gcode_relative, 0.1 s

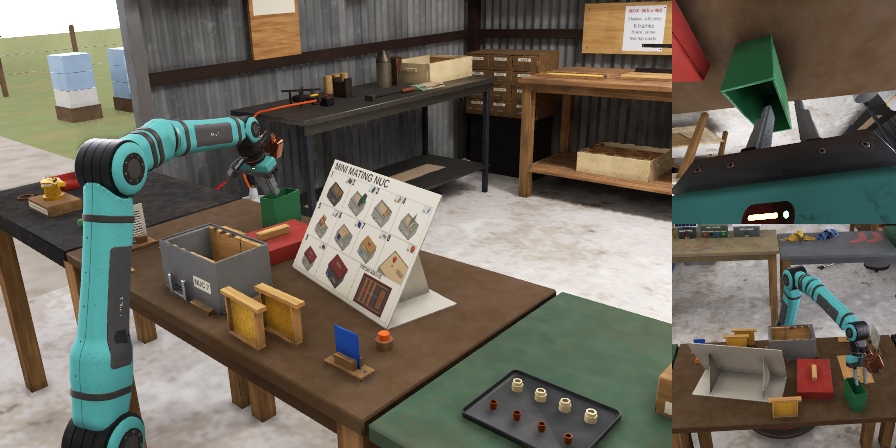R 829 258 109, 42 4 -91, -9 100 0, 30. Base. Camera -439 -1208 673, 68 65 -34, 67 -74 -6

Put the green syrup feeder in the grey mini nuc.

G91 G1 X2.6 Y0.2 Z-5.9
